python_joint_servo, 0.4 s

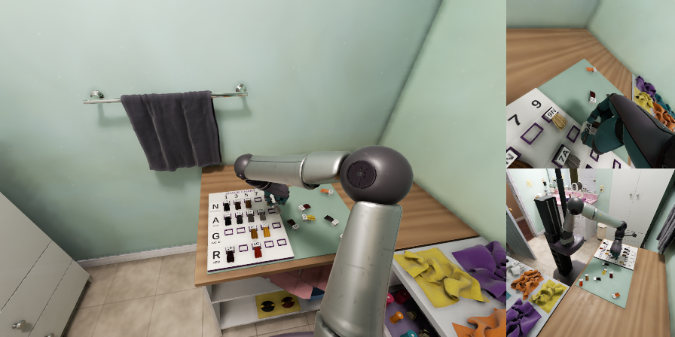R joints 18 36 49 94 -62 84 126, 541 23 77, 0 0 -100, 20 -98 0, 8, tips 15 31 124, 16 63 125, 7 44 63, -10 43 56, -22 42 51. Torso joints 520. Base. Camera 29 147 639, 79 -6 -61, -7 -100 0
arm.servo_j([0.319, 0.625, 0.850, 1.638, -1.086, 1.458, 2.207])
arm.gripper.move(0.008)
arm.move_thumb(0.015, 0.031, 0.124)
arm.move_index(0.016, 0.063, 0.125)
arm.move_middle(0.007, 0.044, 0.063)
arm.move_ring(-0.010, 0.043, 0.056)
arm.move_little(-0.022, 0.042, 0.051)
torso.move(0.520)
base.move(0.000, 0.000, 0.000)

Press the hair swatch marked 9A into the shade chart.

arm.servo_j([0.250, 0.699, 0.808, 1.576, -1.072, 1.514, 2.311])
arm.gripper.move(0.000)
arm.move_thumb(0.017, 0.046, 0.120)
arm.move_index(0.018, 0.048, 0.120)
arm.move_middle(0.007, 0.044, 0.064)
arm.move_little(-0.021, 0.041, 0.051)
